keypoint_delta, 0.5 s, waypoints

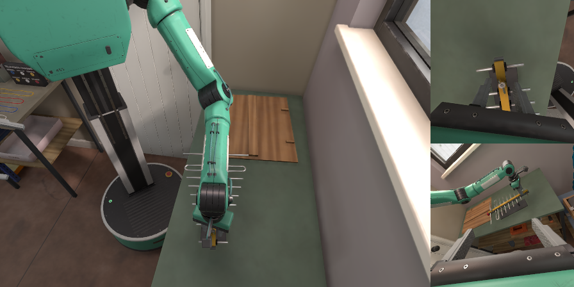R -475 437 354, 87 47 14, -8 41 -91, 110. L -2 766 297, 0 100 -1, -94 0 34, 41. Base. Camera 908, 0 76 65, 100 -1 0

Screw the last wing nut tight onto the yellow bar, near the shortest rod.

R500500500500500500500500499 L501504499537500488462501514 B500500500
